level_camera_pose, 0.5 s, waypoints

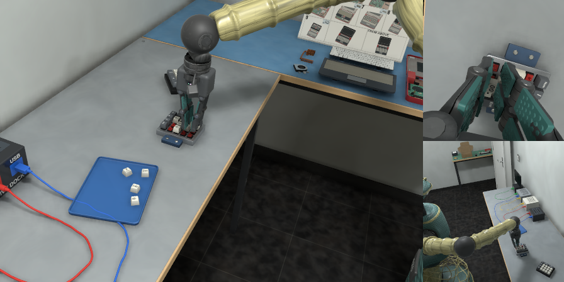R 11 603 895, 0 100 0, -93 0 37, 14. Camera 670, 6 60 80, 100 -10 0
R503651474500600500407500537014

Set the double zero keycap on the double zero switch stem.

R503654474500600500407500536010
